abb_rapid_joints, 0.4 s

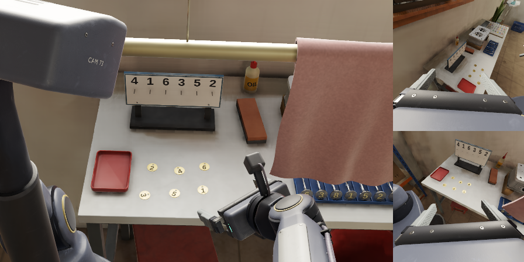R joints -25 -5 -3 131 36 32 93, 329 -14 199, 28 71 -64, 96 -24 14, 110. L joints 54 -27 -15 104 42 83 89, 252 428 336, 79 -22 -56, -26 -97 2, 110. Torso joints 419. Camera -147 -341 918, 54 48 -70, 70 -71 5
T_ROB_R: MoveAbsJ [-25.3,-4.6,-2.8,130.9,35.5,32.0,92.6], vmax, fine, tool0;
T_ROB_R: g_MoveTo 110.0;
T_ROB_L: MoveAbsJ [54.5,-27.4,-15.4,103.7,42.0,83.2,88.5], vmax, fine, tool0;
T_ROB_L: g_MoveTo 110.0;
Set_torso [419.1];

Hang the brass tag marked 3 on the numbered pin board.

T_ROB_R: MoveAbsJ [-27.0,9.1,-0.4,137.1,62.3,22.6,63.5], vmax, fine, tool0;
T_ROB_R: g_MoveTo 64.7;
T_ROB_L: MoveAbsJ [54.5,-27.5,-15.4,103.6,41.9,83.3,88.6], vmax, fine, tool0;
